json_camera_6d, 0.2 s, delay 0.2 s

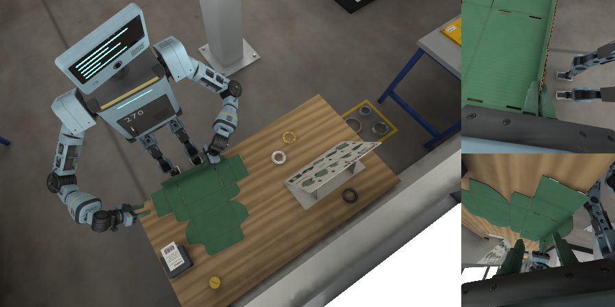R -419 273 1289, 66 -9 75, -71 -39 58, 50. L -145 60 1474, -43 57 70, -42 -81 41, 3. Base. Camera 1435, -7 -37 -93
{"right": {"position": [-0.419, 0.273, 1.289], "rotation": [-0.240, 0.917, 0.319, -0.715, -0.389, 0.581], "gripper": 0.050}, "left": {"position": [-0.145, 0.060, 1.474], "rotation": [-0.801, 0.115, -0.588, -0.418, -0.811, 0.410], "gripper": 0.003}, "base": [0.000, 0.000, 0.000]}

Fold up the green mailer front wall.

{"right": {"position": [-0.421, 0.267, 1.313], "rotation": [-0.440, 0.703, 0.558, -0.657, -0.676, 0.334], "gripper": 0.050}, "left": {"position": [-0.149, 0.092, 1.467], "rotation": [-0.670, 0.377, -0.639, -0.404, -0.908, -0.112], "gripper": 0.000}, "base": [0.000, 0.000, 0.000]}
